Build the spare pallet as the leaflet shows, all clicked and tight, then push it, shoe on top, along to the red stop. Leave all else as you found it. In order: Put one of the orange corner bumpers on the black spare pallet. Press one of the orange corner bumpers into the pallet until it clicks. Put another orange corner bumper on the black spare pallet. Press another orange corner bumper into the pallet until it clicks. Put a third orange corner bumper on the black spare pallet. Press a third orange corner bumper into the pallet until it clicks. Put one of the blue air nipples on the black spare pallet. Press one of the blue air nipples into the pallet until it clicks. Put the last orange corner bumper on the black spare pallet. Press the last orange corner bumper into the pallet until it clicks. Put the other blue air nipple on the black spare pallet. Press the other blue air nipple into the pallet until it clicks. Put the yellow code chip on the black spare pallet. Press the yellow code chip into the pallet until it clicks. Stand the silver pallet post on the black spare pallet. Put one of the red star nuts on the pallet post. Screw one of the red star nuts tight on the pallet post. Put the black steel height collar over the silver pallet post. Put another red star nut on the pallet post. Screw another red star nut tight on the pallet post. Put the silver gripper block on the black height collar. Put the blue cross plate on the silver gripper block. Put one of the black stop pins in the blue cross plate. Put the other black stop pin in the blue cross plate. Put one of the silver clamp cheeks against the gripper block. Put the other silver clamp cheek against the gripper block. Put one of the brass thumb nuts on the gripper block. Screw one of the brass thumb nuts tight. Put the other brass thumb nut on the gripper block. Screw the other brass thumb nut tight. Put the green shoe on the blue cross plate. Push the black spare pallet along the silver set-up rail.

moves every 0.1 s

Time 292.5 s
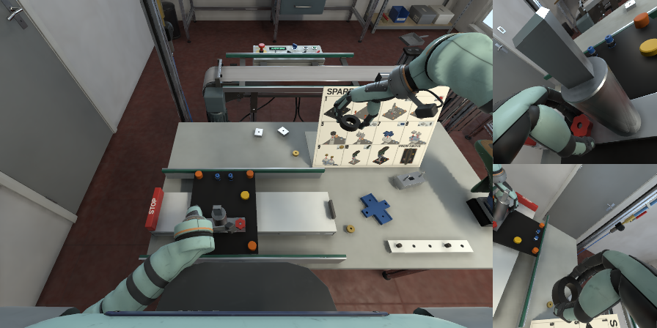C556 R560594348500600500414500550038t513513604i518563605m503564605e621558279 L465657307507600500553496416033t513483604i520438605m505438605e420624236 E500554

L500499499499484500500t500495500i500505500m500505500
L500499499500496500500t500501500i500505500m500505500
L499499499501501500500t501497500i500501500m500502500
L499499499501506500500t501491498i499503499m500504498
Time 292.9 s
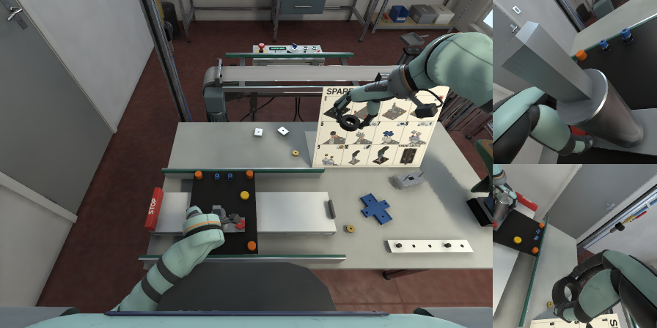C556 R560594348500600500414500550038t513513604i518563605m503564605e621558279 L465657307507600500564496423028t512481605i520441606m505441606e427625233 E500554

L500499499502524500500t501485496i499505498m500505497e457492515
L500499499503543500500m500506498
L499499500503552500500t501486496i500508498m500508498e418465541
L498498500503553500500
